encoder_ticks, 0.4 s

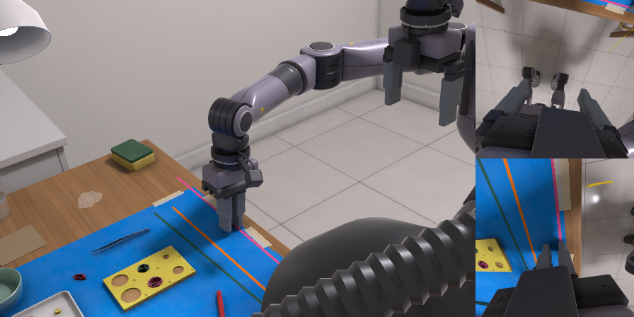R joints 94 24 -92 44 -89 84 -73, 636 -272 769, 14 1 -99, -99 -6 -14, 16. L joints 136 -7 -106 59 -41 98 -118, 401 -48 998, 0 0 -100, 0 -100 0, 94. Torso joints 164. Camera 1033 443 1385, -44 -74 -51, -82 57 -11
3118,2321,998,2547,1036,3006,1213,16,3593,1970,847,2714,1582,3165,711,94,164

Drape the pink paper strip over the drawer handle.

3112,2176,988,2263,1058,3105,1115,16,3593,1970,847,2714,1582,3165,711,94,164
